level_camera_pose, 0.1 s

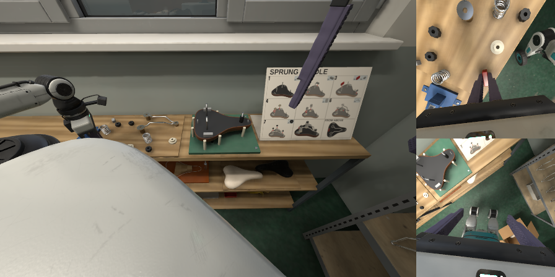R 194 116 152, 0 100 0, 75 0 -67, 128. L -425 441 366, 0 100 -1, 62 -1 -79, 13. Base. Camera 469, 0 73 69, 100 0 0
R549529288500600500575500433128 L394610342500600499562499421013 B500500500

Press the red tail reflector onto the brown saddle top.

L394607342500600499563499422000
